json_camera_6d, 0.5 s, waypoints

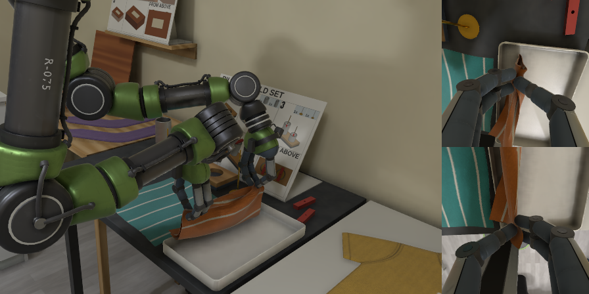R -65 137 917, -4 88 47, 70 36 -61, 0, tips 0 -6 142, 12 7 145, -12 8 145. L 88 87 1057, -6 87 49, 70 39 -60, 0, tips 0 6 143, 12 -7 145, -12 -8 145. Base. Camera 1394, 5 -92 -39
{"right": {"position": [-0.065, 0.137, 0.917], "rotation": [0.710, -0.310, 0.632, 0.703, 0.359, -0.613], "gripper": 0.000, "thumb": [0.000, -0.006, 0.142], "index": [0.012, 0.007, 0.145], "middle": [-0.012, 0.008, 0.145]}, "left": {"position": [0.088, 0.087, 1.057], "rotation": [0.712, -0.306, 0.632, 0.699, 0.386, -0.601], "gripper": 0.000, "thumb": [0.000, 0.006, 0.143], "index": [0.012, -0.007, 0.145], "middle": [-0.012, -0.008, 0.145]}, "base": [0.000, 0.000, 0.000]}

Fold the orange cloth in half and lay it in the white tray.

{"right": {"position": [-0.029, 0.194, 0.898], "rotation": [0.712, -0.327, 0.621, 0.701, 0.374, -0.607], "gripper": 0.000, "thumb": [0.000, 0.003, 0.138], "index": [0.012, -0.002, 0.142], "middle": [-0.012, -0.001, 0.142]}, "left": {"position": [0.126, 0.143, 1.037], "rotation": [0.713, -0.332, 0.618, 0.699, 0.402, -0.592], "gripper": 0.000, "thumb": [0.000, -0.003, 0.139], "index": [0.012, 0.000, 0.142], "middle": [-0.012, 0.000, 0.141]}, "base": [0.000, 0.000, 0.000]}
